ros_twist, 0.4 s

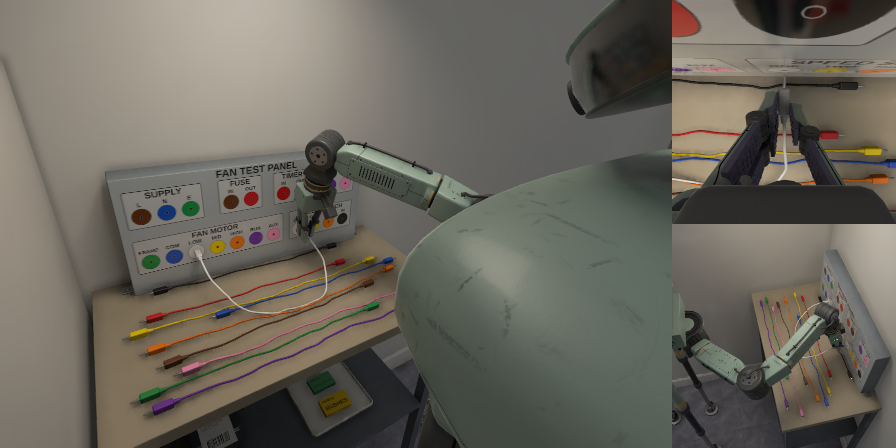R 819 -103 96, 30 0 -95, 2 -100 0, 12. Base. Camera 122 272 529, 74 -49 -46, -52 -85 7

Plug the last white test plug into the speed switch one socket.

twist: {linear: {x: 0.021, y: -0.001, z: 0.000}, angular: {x: 0.00, y: 0.00, z: 0.00}}
gripper: {position: 0.000}
cmd_vel: {linear: {x: 0.000, y: 0.000}, angular: {z: 0.000}}
